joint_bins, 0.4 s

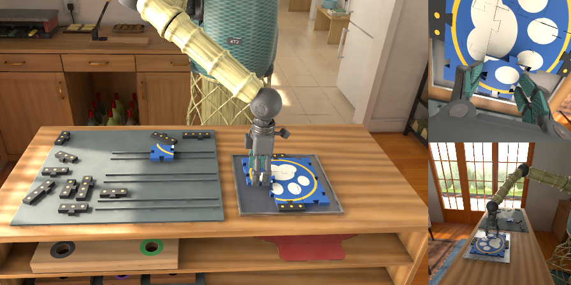R joints 108 11 53 90 -69 -58 153, 760 78 42, 1 0 -100, 100 7 1, 73. Torso joints 683. Base. Camera 1680 -42 725, -85 -2 -53, -3 100 2

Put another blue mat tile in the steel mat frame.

125 128 129 127 125 128 129 162 128 128 128 128
